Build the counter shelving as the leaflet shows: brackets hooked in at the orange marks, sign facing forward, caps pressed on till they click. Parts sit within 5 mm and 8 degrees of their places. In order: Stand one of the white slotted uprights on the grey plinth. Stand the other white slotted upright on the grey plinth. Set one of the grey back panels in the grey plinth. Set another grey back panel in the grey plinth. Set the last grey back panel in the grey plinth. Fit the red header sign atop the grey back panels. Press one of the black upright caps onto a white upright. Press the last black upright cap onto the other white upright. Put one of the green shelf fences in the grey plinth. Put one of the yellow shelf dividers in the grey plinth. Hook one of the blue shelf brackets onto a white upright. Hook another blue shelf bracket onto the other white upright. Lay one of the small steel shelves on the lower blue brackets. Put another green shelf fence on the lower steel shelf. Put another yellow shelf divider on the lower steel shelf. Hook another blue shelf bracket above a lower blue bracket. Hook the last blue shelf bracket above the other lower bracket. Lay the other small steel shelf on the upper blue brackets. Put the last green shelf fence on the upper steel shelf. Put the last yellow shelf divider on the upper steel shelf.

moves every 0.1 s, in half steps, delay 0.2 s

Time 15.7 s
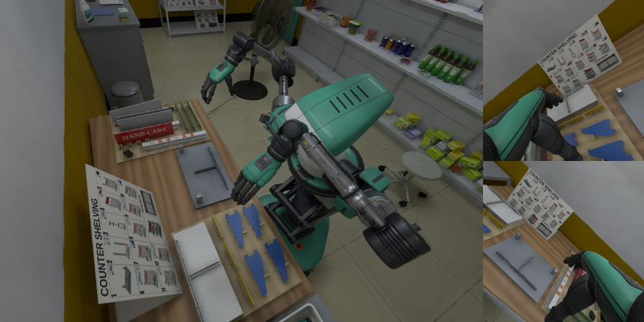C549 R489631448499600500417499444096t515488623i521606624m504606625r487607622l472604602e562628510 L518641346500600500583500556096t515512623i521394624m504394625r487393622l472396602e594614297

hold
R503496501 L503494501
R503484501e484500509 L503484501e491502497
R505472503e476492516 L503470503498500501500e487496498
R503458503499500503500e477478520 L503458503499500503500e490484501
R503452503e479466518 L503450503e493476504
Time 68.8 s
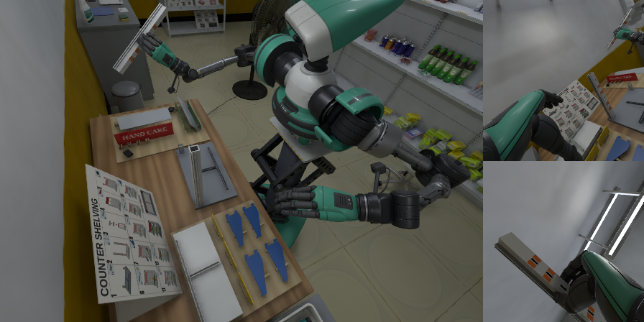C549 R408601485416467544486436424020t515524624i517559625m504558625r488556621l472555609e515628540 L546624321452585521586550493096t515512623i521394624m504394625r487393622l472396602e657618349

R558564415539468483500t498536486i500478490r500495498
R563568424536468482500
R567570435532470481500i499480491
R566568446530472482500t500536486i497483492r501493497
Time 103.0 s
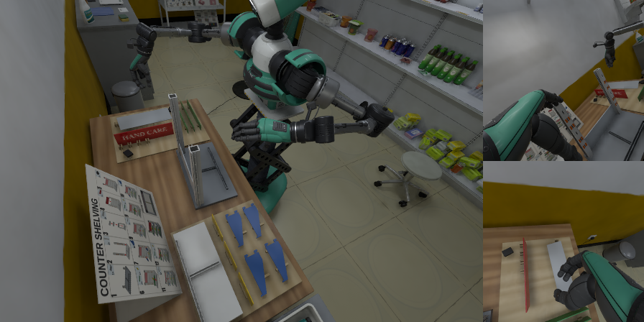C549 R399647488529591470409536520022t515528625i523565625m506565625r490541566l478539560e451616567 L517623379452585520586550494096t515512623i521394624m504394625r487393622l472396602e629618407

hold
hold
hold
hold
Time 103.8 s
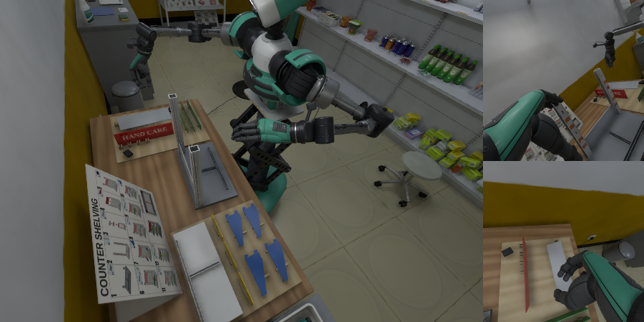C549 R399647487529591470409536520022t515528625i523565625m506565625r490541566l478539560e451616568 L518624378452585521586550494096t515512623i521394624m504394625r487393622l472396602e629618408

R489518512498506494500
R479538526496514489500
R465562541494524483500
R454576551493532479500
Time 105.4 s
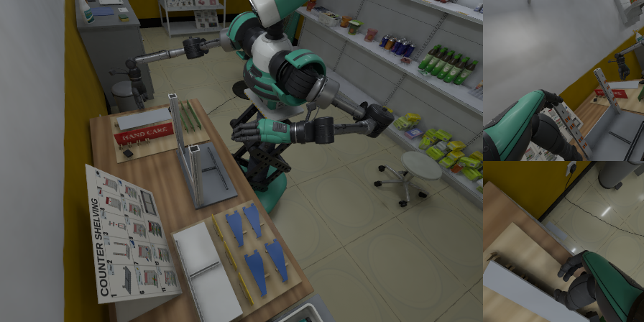C549 R375698512536564432465577554022t515528625i523565625m506565625r490541566l478539560e448629550 L518624378452585521586550494096t515512623i521394624m504394625r487393622l472396602e629618408

hold
hold
R501498485496500499500
R505500471493500498500
R509504463493500498500
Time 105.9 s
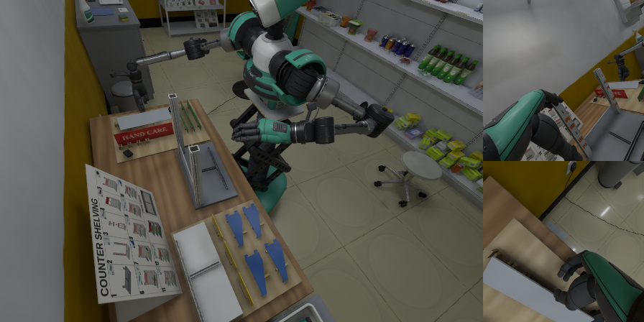C549 R376699510536564432465576555022t515528625i523565625m506565625r490541566l478539560e449630551 L518624378452585521586550494096t515512623i521394624m504394625r487393622l472396602e629618408

R513506468
R514508472e503504508
R514508478e503502508
R506504487
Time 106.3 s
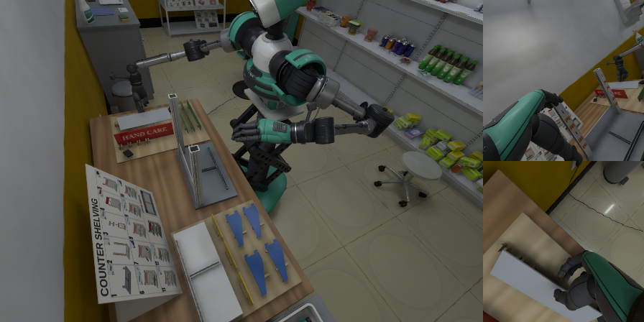C549 R378699504536561430466579552022t515528625i523565625m506565625r490541566l478539560e449631549 L518624378452585521586550494096t515512623i521394624m504394625r487393622l472396602e629618408

hold
R500500500
hold
Rt500504500i500498500m500497500
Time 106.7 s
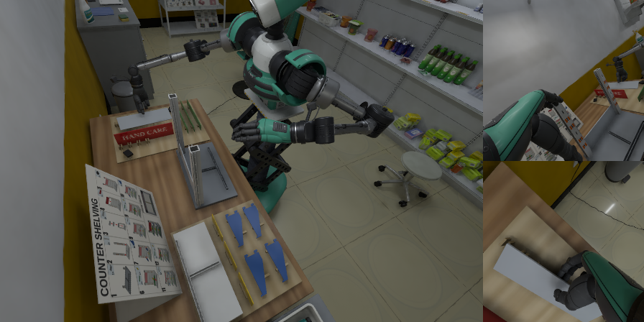C549 R379700501536561430466579552022t515528625i523565625m506565625r490541566l478539560e450632550 L518624378452585521586550494096t515512623i521394624m504394625r487393622l472396602e629618408

Rt500506500i500496500m500495500
Rt500506500i500496500m500495500
Rt500505500i500495500m500495500
Rt500505500i500495500m500495500
Rt500505500i500495500m500495500
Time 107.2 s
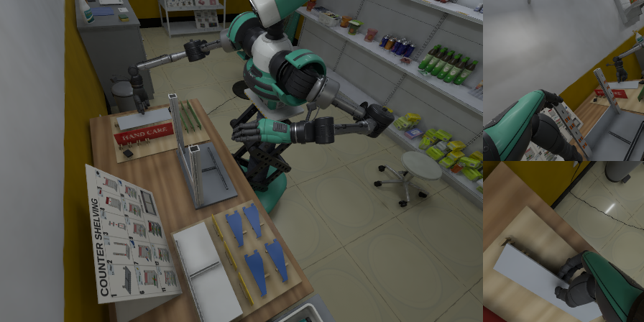C549 R379700501536561430466579551012t515534625i523561625m506560625r490541566l478539560e450632550 L518624378452585521586550494096t515512623i521394624m504394625r487393622l472396602e629618408

Rt500505500i500495500m500495500
Rt500505500i500495500m500495500
Rt500500499i500495500m500500499
Rt500507498i500498499m500497498
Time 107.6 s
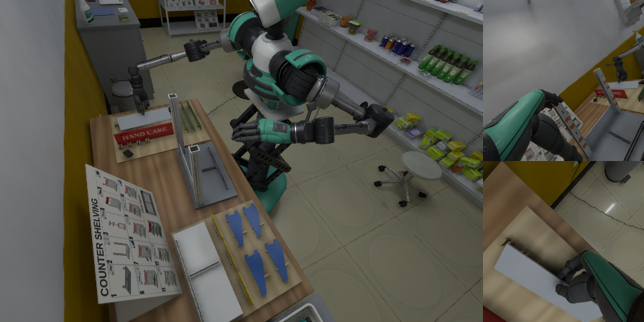C549 R379700501536561430466579551002t515538625i524556626m507555626r490541566l478539560e450632550 L518624378452585521586550494096t515512623i521394624m504394625r487393622l472396602e629618408

Rt501515495i499496498m499494497r500500498l501500498
Rt502521492i498493496m499491496r500500497
Rt502521491i498491496l501500497
Rt502520492m499490495r500500497
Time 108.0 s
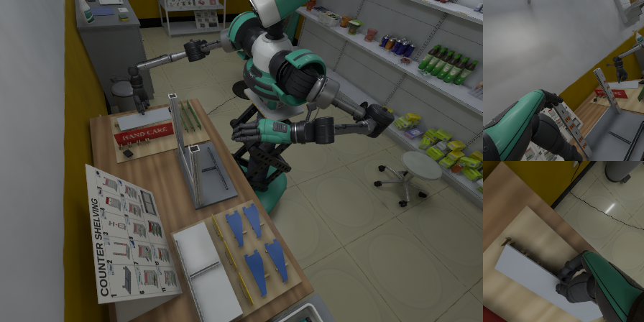C549 R379700501536561430466579551000t515539625i524555626m506554626r490541565l479539559e450632550 L518624378452585521586550494096t515512623i521394624m504394625r487393622l472396602e629618408

Rr500500497l501500498
Rl500500498
Rr500500497l500500498
R499496503
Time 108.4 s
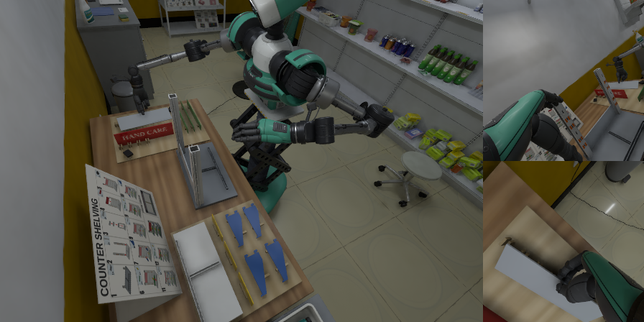C549 R379700501536561430466579551000t515540624i524554625m506554625r491540561l479539556e450632550 L518624378452585521586550494096t515512623i521394624m504394625r487393622l472396602e629618408

R492480513r499500497l500501498
R485460526
R480442536
R479432530r500501498l500501498
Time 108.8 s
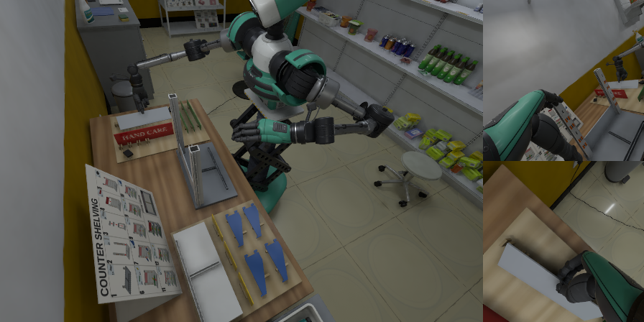C549 R378698502536561430466579552000t515540624i524554625m506554625r490540558l479540553e449631551 L518624378452585521586550494096t515512623i521394624m504394625r487393622l472396602e629618408

R482422497497494505500
R489416455497488511500
R497416417498482513500m500492496r500502499l500501499
R502420398497480516500
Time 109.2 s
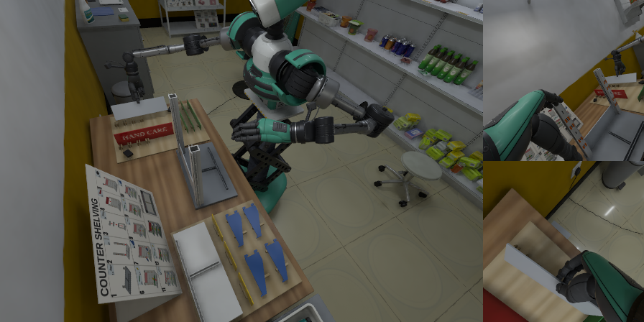C549 R375684505536562430463578550000t515540625i524554625m506553625r490541556l478541551e448626553 L518623378452585521586550494096t515512623i521394624m504394625r487393622l472396602e629618408

R506424391497478516500
R508424392497478518500e485474461
R512420391496478518500e484470459
R517418393496478518500
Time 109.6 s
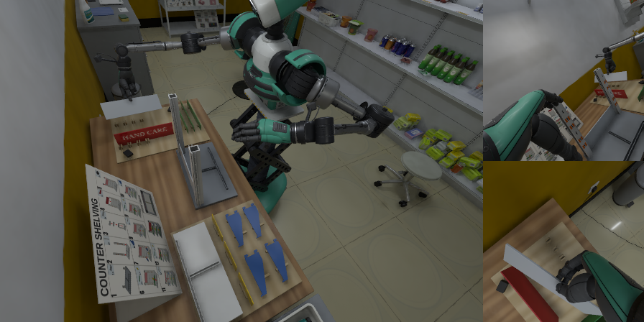C549 R375668485539565435448574543000t515540625i524554625m507553625r490543556l478542550e446623549 L518624378452585521586550494096t515512623i521394624m504394625r487393622l472396602e629618408

R525418397497478518500
R530418399498478520500
R535418402499480522500
R542418404499480522500
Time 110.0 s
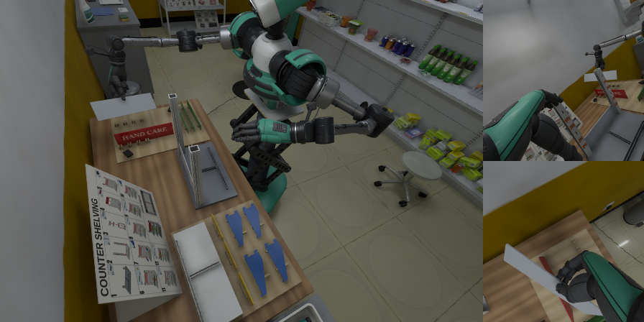C549 R379652464540570440433566533000t515540625i524554625m507553625r490543556l478542550e443617540 L518624378452585521586550494096t515512623i521394624m504394625r487393622l472396602e629617408

R549416406501478521500
R554416408501476521500e497462454
R559418411501476523500
R566422415502478525500
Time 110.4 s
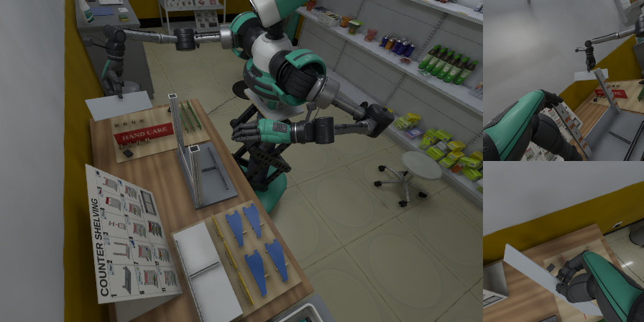C549 R388635445537576446419555521000t515540625i524554625m507553625r490543556l478542550e442612531 L518624378452585521586550494096t515512623i521394624m504394625r487393622l472396602e629617408

R574424418503478527500
R580424423503476528500
R585426425505476528500
R592430427506476530500e513456456
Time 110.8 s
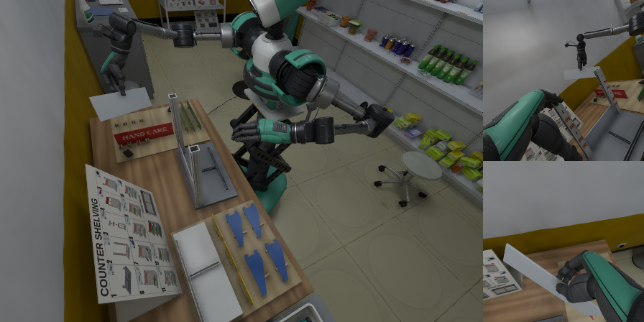C549 R401620428531583453408539509000t515540625i524554625m507553625r490543556l478542550e442604522 L518624378452585521586550494096t515512623i521394624m504394625r487393622l472396602e629617408

R600438433509476533500
R608444439510474537500
R614452445513474538500
R619460452514474542500
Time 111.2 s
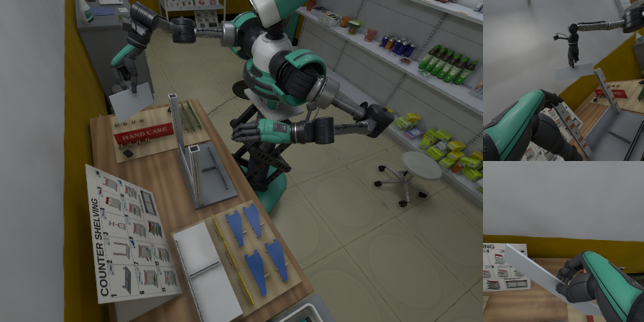C549 R420607414518591462402517494000t515540625i524554625m507553625r490543556l478542550e445596512 L518624378452585521586550494096t515512623i521394624m504394625r487393622l472396602e629618408

R618474463518474547500e528456457
R616488474519474551500e529454461
R601502485520478548500
R582512494518482542500t503521492i497491496m499493497e527466472
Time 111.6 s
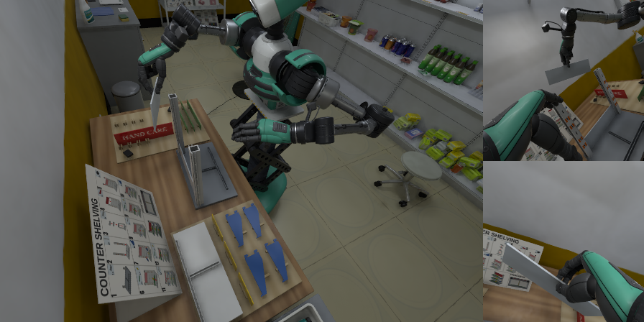C549 R443600405494596474404488476000t515540625i524554625m507553625r490543556l478542550e450588503 L518624378452585521586550494096t515512623i521394624m504394625r487393622l472396602e629617408

R550526498511490528500e518470485
R522536501506496511500e507486496
R503528501503498501500
hold
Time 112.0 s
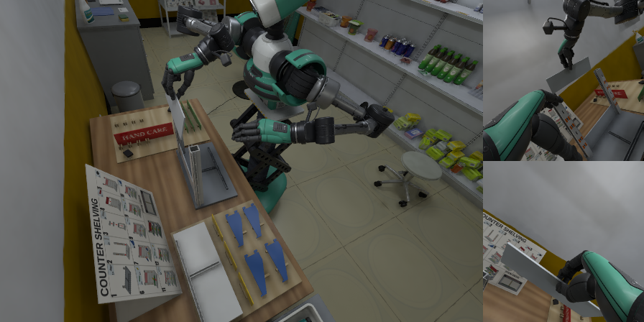C549 R457604404471594483413467464000t515540625i523554625m507554625r490543556l478542550e455581497 L518624378452585521586550494096t515512623i521394624m504394625r487393622l472396602e629617408

hold
hold
R502496499502500493500
R504494499504498488500
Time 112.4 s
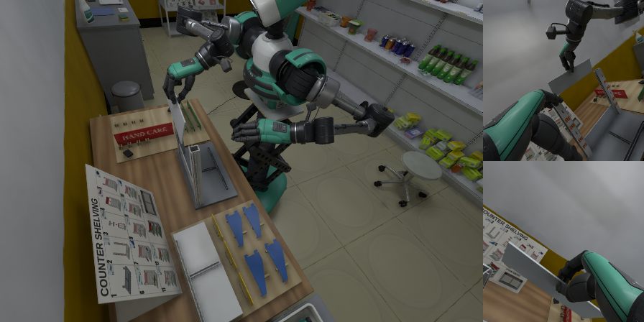C549 R457607404472594483413468463000t515540625i523554625m507554625r490543556l478542550e455581497 L518624378452585521586550494096t515512623i521394624m504394625r487393622l472396602e629617408

R503492497508496485500
R501492497507496483500
R501492497509496482500
R503494497509496482500
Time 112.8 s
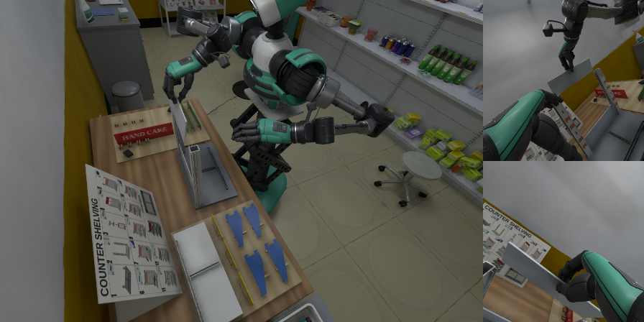C549 R458606403480597487411476461000t515540625i523554625m507554625r490543556l478542550e455581497 L518624378452585521586550494096t515512623i521394624m504394625r487393622l472396602e629617408

R503494497508496485500
R501494497504498486500
hold
R500496500501500497500
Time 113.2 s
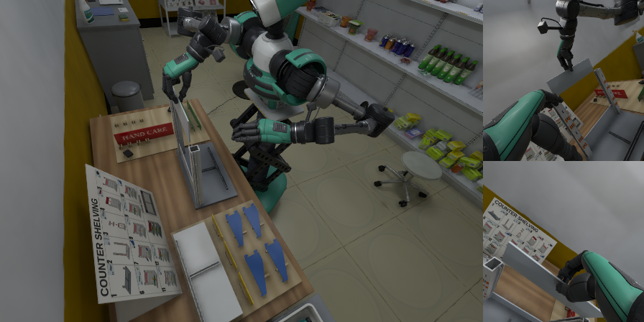C549 R459605403492599492410489457000t515540625i523554625m507554625r490543556l478542550e455582496 L518624378452585521586550494096t515512623i521394624m504394625r487393622l472396602e629617408

hold
hold
R500508500
R499514503
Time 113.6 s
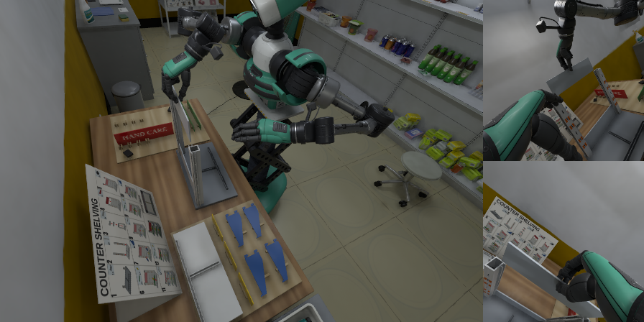C549 R459605403494600492410491457000t515540625i523554625m507554625r490543556l478542550e456582495 L518624378452585521586550494096t515512623i521394624m504394625r487393622l472396602e629617408

R499516503502500499500t502520492i499491497
R499510504
R499506504
R497504505503500501500
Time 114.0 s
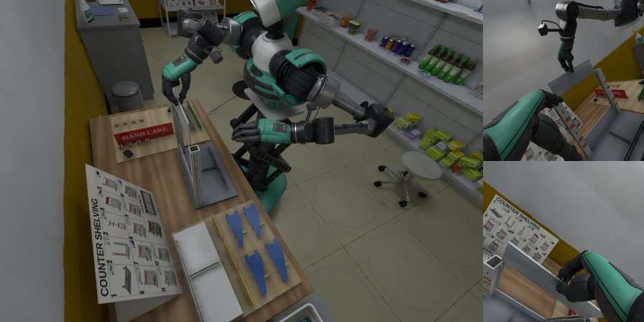C549 R458607403494600493410492457000t515540625i524554625m507554625r490543556l478542550e455583495 L518624378452585521586550494096t515512623i521394624m504394625r487393622l472396602e629617408

R499506503503500503500e502490499
R502508499505500503500e508484497
R501510496504500501500e508484497
R500510494504500499500e507488496
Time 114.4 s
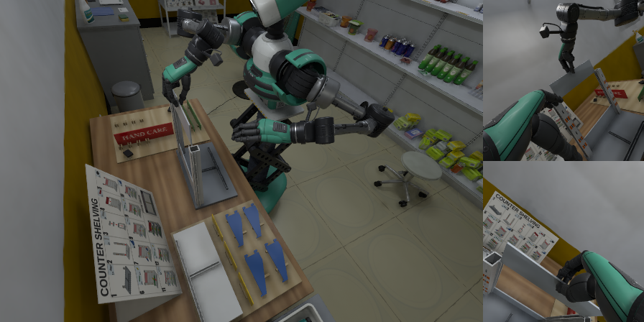C549 R458609404493600495410491457000t515540625i524554625m507554625r490543556l478542550e455583496 L518624378452585521586550494096t515512623i521394624m504394625r487393622l472396602e629617408

R499510496504500499500e505494496
hold
hold
hold
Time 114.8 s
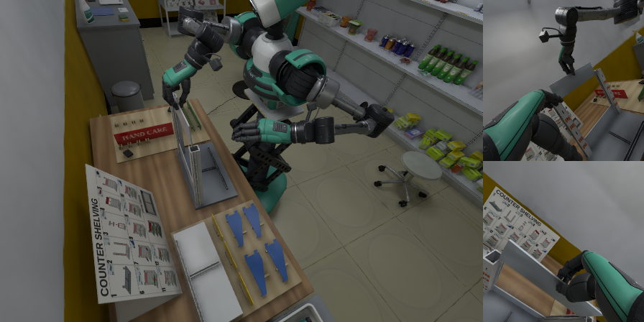C549 R458611403494600498410493457000t515540625i524554625m507554626r490543556l478542550e456580495 L518624378452585521586550494096t515512623i521394624m504394625r487393622l472396602e629617408

R500480500e506480504
R500464500e513460506
R501454502e517450507
R501460502e515458508
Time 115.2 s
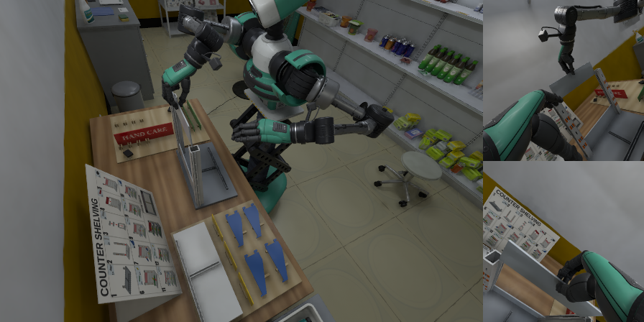C549 R458609403494600498410493457000t515540625i524554625m507554626r490543556l478542550e457579495 L518624378452585521586550494096t515512623i521394624m504394625r487393622l472396602e629618408

R500476500e510476505
hold
R500498500
hold
